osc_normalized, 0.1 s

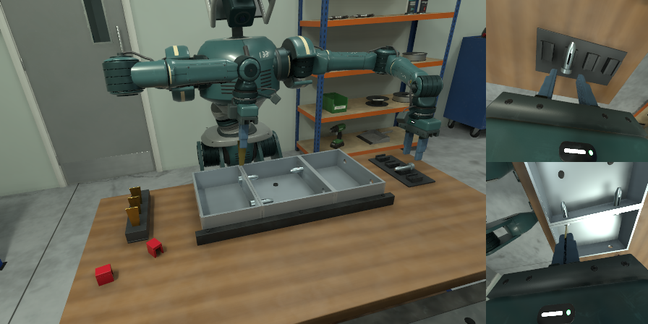R 324 -73 158, 0 -10 -99, 100 0 0, 2. L 404 454 71, 0 0 -100, -100 0 0, 38. Base. Camera 1100 -258 489, -87 20 -44, 25 97 -5

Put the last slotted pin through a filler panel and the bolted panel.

[0.000, 0.005, -0.018, 0.000, 0.000, 0.000, 1.00, 0.000, 0.000, -0.005, 0.000, 0.000, 0.000, 0.31, 0.000, 0.000, 0.000]
